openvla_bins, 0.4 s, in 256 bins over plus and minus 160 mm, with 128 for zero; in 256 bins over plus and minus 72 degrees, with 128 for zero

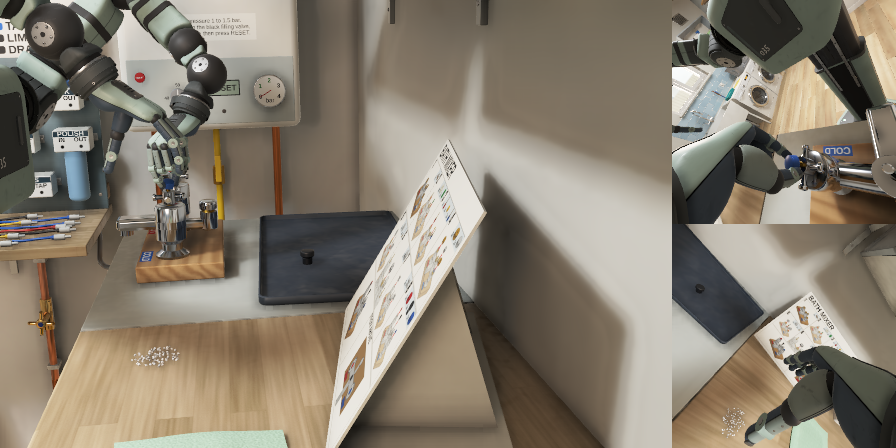R -255 -78 1017, 2 97 26, 100 -2 -1, 81, tips 13 -10 103, 18 89 104, 3 90 105, -11 90 102. L -290 -74 1320, 3 97 26, 60 -22 77, 6, tips 12 -27 104, 13 -54 105, 6 -38 53, -8 -36 47. Base. Camera 433, -2 -97 -26

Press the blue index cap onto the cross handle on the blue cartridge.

128 128 128 128 128 128 255 128 128 128 128 128 128 128 128 128 128 128 128 128 126 128 128 128 128 0 128 128 128 128 128 128 128 128 128 128 128 128 128 128 128
